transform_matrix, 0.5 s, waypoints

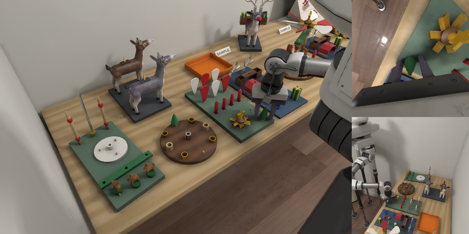R 605 -140 33, 0 0 -100, 51 86 0, 42. Base. Camera 43 370 679, 71 -22 -67, -33 -94 -4
matrix: -0.861 0.509 0.001 0.605 0.509 0.861 0.001 -0.140 -0.001 0.001 -1.000 0.033; gripper: 0.042
base: 0.000 0.000 0.000

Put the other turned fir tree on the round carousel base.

matrix: -0.861 0.509 0.001 0.605 0.509 0.861 0.000 -0.140 -0.001 0.001 -1.000 0.033; gripper: 0.002
